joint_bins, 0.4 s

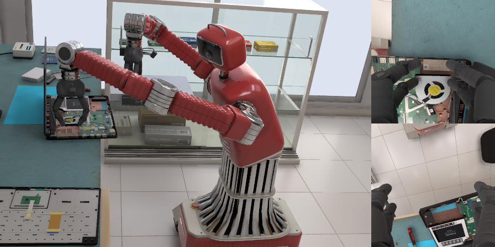R joints 148 22 -83 92 120 -106 -1, 530 -55 111, -1 0 -100, 22 97 0, 126, tips 18 -74 147, 18 74 147, -18 73 147, -18 -74 147. L joints 141 13 -98 40 -81 110 31, 751 207 67, -2 15 -99, 99 10 0, 39, tips 18 28 147, 18 -27 146, -18 -33 148, -18 33 148. Torso joints 67. Camera 661 1698 831, -18 -87 -45, -98 15 10

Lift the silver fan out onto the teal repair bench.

128 128 128 128 128 128 128 255 128 128 128 128 128 128 128 128 128 128 128 128 128 128 128 127 128 128 128 80 128 128 128 128 128 128 128 131 126 128 126 126 128
